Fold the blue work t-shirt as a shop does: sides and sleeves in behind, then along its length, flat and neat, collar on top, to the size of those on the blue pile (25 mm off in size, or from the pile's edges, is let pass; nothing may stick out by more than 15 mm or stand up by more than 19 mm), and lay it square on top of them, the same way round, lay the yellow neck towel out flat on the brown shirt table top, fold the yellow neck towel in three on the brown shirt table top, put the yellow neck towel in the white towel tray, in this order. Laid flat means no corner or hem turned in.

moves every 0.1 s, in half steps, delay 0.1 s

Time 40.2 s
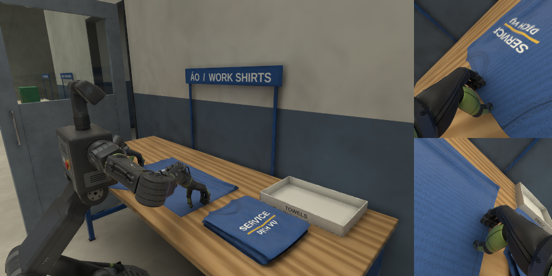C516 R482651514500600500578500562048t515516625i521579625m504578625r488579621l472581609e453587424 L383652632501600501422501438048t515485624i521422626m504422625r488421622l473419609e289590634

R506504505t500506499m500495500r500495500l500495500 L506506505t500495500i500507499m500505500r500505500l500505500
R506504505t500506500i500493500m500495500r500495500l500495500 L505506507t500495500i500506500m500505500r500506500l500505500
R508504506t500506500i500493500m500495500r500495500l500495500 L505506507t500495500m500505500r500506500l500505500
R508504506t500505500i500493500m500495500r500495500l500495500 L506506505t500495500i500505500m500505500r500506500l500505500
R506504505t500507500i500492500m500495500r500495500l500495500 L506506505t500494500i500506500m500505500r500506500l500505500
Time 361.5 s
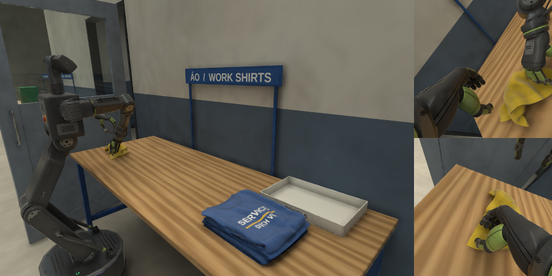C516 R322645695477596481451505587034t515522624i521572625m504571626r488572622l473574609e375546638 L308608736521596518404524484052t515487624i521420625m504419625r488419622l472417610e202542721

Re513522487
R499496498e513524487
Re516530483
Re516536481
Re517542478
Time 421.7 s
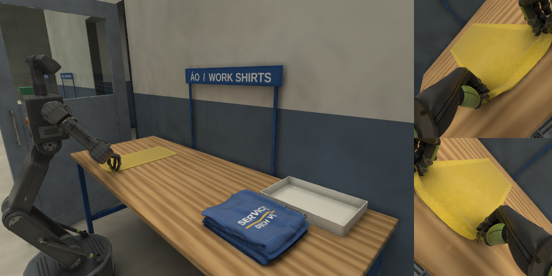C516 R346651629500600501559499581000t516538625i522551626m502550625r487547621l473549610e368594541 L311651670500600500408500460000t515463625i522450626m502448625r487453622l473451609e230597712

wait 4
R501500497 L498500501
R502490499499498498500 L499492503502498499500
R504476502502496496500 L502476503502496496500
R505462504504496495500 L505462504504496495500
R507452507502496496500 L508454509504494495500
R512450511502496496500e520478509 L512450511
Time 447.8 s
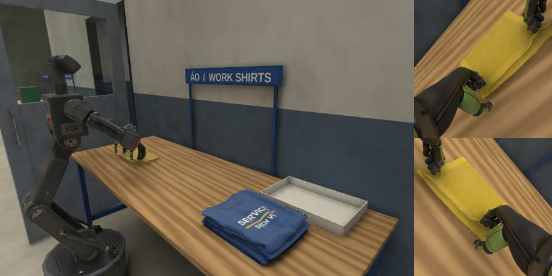C516 R374642654479596483552526582044t515517625i521576626m504576625r488577622l472579609e395587569 L336643695479596483416473454044t515483625i521424625m504423625r487423622l473422610e259594730

R475484478502500499500 L475486478502500499500
R476482480 L476482480
R477480482502500496500 L477478482502500496500
R482480486 L482480486
R485484488 L485484488502500499500
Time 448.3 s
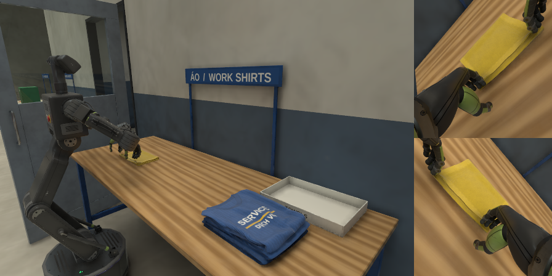C516 R368638649481597485552523582044t515517625i521576626m504576625r488577622l472579609e395587566 L330638689481597484415476453044t515483625i521424625m504423625r487423622l473422610e255594730

R493490493502500499500e503492498 L491490494502500499500
hold
hold
hold
R500492504501498497500t500498500i500502500m500502500r500502500l501502500 L504492502501502497500t500502500i500498500m500498500r500498500l500497500
R505486508502498496500 L509486504502502496500
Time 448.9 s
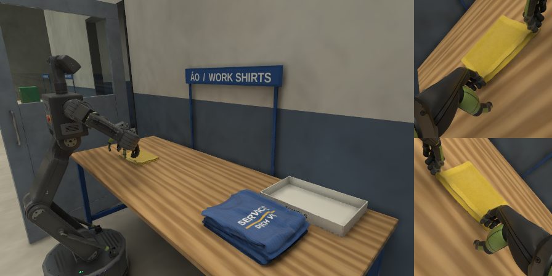C516 R366636648481597485552523582044t515517625i521576626m504576625r488577622l472579609e395586565 L329637688481597485415476453044t515483625i521424625m504423625r487423622l473422610e255594730

R512480516506498494500 L517478508506502494500
R518478522508498490500 L523474514508504490500
R521476527511498488500 L530474519509506488500
R525478529511498488500 L534478521510506486500
R529482531510498486500 L535482523510502486500
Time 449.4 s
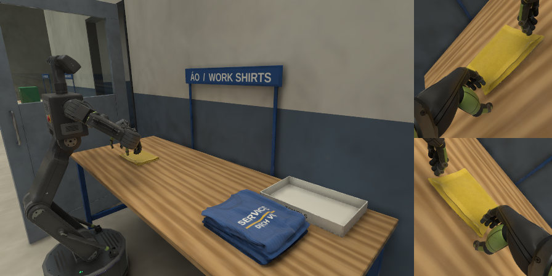C516 R371632653488599491552514584047t515516625i521578626m504578625r488579622l473581609e396585567 L334632692488599491412485455048t515485625i521422625m504422625r487421622l473419610e257593731

R532488532509498488500 L536488524509500488500
R531492530508500490500 L535492523507500489500e513492506
R528494525506500491500 L532494520506500491500e512492504
R522496520506500494500 L521496515506500494500
R513498513 L514496510
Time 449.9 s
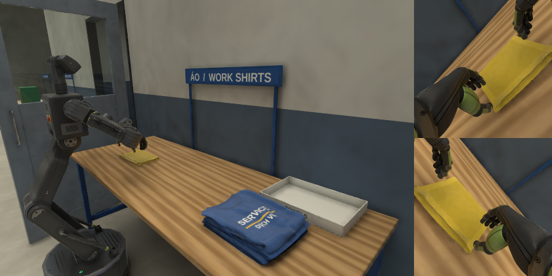C516 R380629662498600498552502585047t515516625i521578626m504578625r488579622l473581609e397584571 L345629699498600499411498455048t515485625i521422625m504422625r487421622l473419610e260592732

R505498504501500497500 L507498503501500497500
hold
R499498498
hold
hold
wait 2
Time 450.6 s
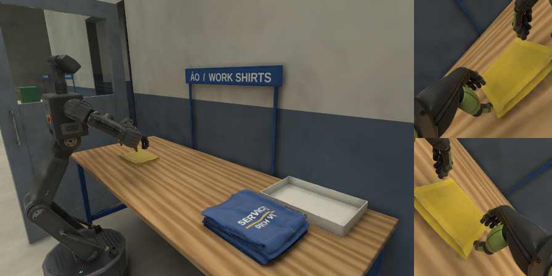C516 R382629664500600500552500586047t515516625i521578626m504578625r488579622l473581609e397584571 L347629700500600500411500455048t515485625i521422625m504422625r487421622l473419610e261591732

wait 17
R499502498 L499502498
R497508499 L500508500
R496516498 L500516500
R496522498 L499520498
R496526498 L499526498
R497528499 L500530500
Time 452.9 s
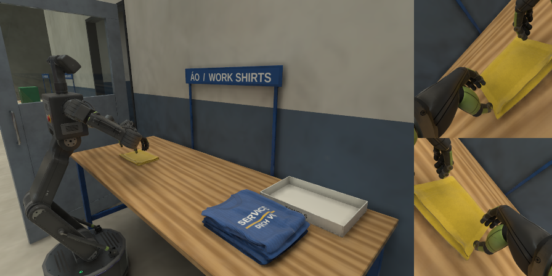C516 R381633664500600499552500586047t515516625i521578626m504578625r488579622l473581609e396586571 L347632700500600500411500455048t515485625i521422625m504422625r487421622l473419610e260593731

R499530498 L500530500
R498532497e496508498 L499530498
R496530498 L499530498
R497530499 L499530498
R497530499 L500530500
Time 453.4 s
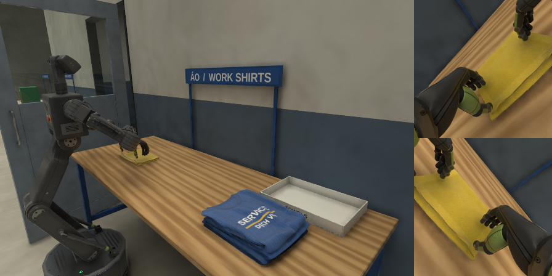C516 R381641664500600500552500586047t515516625i521578626m504578625r488579622l473581609e394589570 L347641700500600500411500455048t515485625i521422625m504422625r487421622l473419610e258596729

R499530498 L500530500
R499526498 L498528501
R497524499 L496524498
R499518498 L499516498
R499512498 L499514498
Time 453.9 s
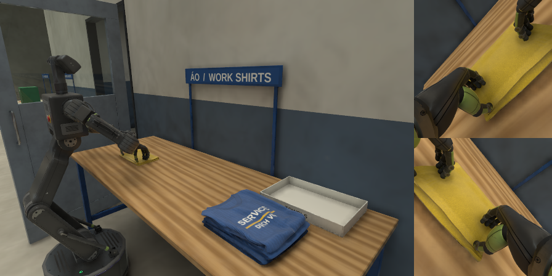C516 R381649664500600500552500586047t515516625i521578626m504578625r488579622l473581609e392592570 L348649700500600500411500455048t515485625i521422625m504422625r487421622l473419610e257598727

hold
Rm500501500
hold
Ri501501499 Lt500499500
Rt500505500i501495500m500496501r500495500l500495500 Lt500494500i500504501m500504501r500505500l500503500
Rm500496500 L497508499
R501506497m500495500r500495500l500495500 L497506499i500505500m500505500r500505500l500503500
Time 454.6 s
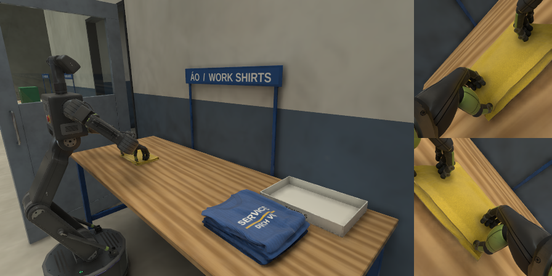C516 R381650664500600500552500586046t515517624i521578625m504577625r488578622l473580609e392593570 L348649700501600500411501455048t515485624i521423625m504423625r487422622l473419610e257599727

Rt500505500i500494500m500495500r500495500l500495500 L496506498t500495500i500507500m500505500r500505500l500503500
R500506496i500494500m500495500r500495500l500495500 Lt500495500i500507500m500505500r500505500l500503500
Rt499505500i500494500m500495500r500495500l500495500 Lt500495500i500507500m500505500r500505500l500503500
Rt499506500i500493500m500495500r500495500l500495500 L494506499t500494500i500508499m500505500r500505500l500503500
Ri500493499m500495500r500495500l500495500 Lt500494500i500509499m500505500r500505500l500503500
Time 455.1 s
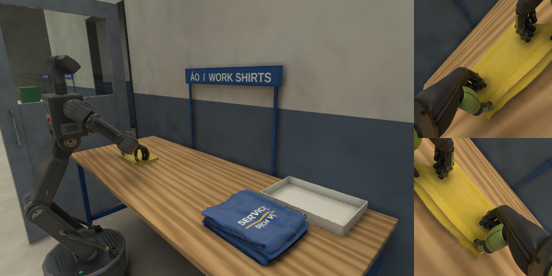C516 R381650664500600500552500586036t515520625i521571626m504570625r488570622l473571609e392593570 L348649700501600500411501455038t515482625i521429626m504429625r487430622l473424610e257599727

Rt500507499i500492499m500495500r500494500l500495500 Lt500493499i500508499m500505500r500505500l500504500
Rt500508499i500492499m500495500r500494500l500495500 Lt499493500i500507500m500505500r500505500l500504500
Rm500495500r500494500l500495500 Lt499493500i500507500m500505500r500506500l500504500
Ri500494500m500495500r500494500l500495500 Lt499493500i500507500m500506500r500506500l500505500
Rt500506500i499494500m500495500r500494499l500495500 Lt499498499i500509499m500506500r500506500l500505500
